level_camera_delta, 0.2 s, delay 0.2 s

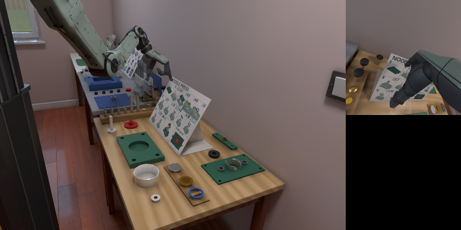R -63 361 1321, 0 100 0, 100 0 5, 81, tips 20 -13 147, 20 121 150, 8 53 96, -13 49 84. Base. Camera 1397, 1 40 91, 100 -3 0

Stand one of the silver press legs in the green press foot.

R491503500500496500494t500505501i500495500m500499494r500500496
